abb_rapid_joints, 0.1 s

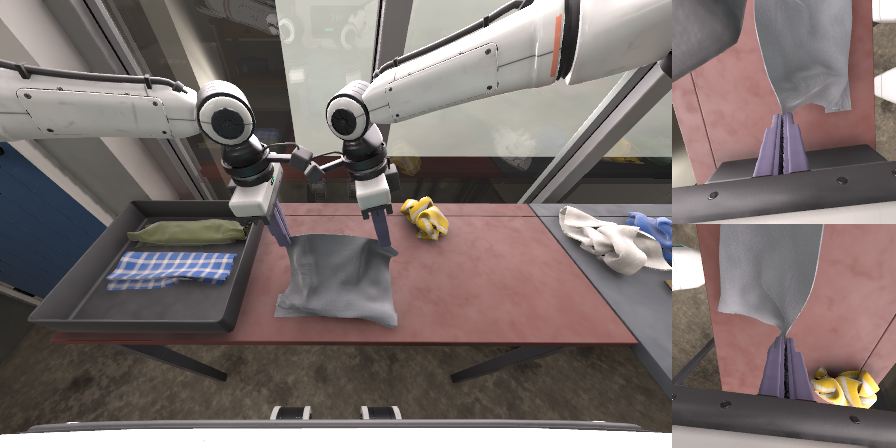R joints 119 6 -127 88 123 -82 -27, 434 -102 907, -12 -30 -95, 99 -1 -13, 2. L joints 109 34 -110 106 105 -72 -24, 436 109 905, 1 -11 -99, -100 1 -1, 2. Torso joints 314. Base. Head 0 49. Camera 148 0 1281, 66 0 -75, 0 -100 0
T_ROB_R: MoveAbsJ [119.0,6.4,-126.5,87.5,122.8,-81.6,-27.3], vmax, fine, tool0;
T_ROB_R: g_MoveTo 1.7;
T_ROB_L: MoveAbsJ [109.3,34.3,-109.7,106.0,105.3,-72.0,-23.6], vmax, fine, tool0;
T_ROB_L: g_MoveTo 1.9;
Set_torso [314.5];
Set_base [0.0,0.0,0.0];
Set_head [-0.1,48.8];

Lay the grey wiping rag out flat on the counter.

T_ROB_R: MoveAbsJ [115.3,7.8,-125.6,85.0,117.9,-79.6,-27.7], vmax, fine, tool0;
T_ROB_R: g_MoveTo 0.0;
T_ROB_L: MoveAbsJ [106.1,31.9,-109.9,98.9,105.4,-71.9,-28.1], vmax, fine, tool0;
T_ROB_L: g_MoveTo 0.0;
Set_base [0.0,0.1,0.0];
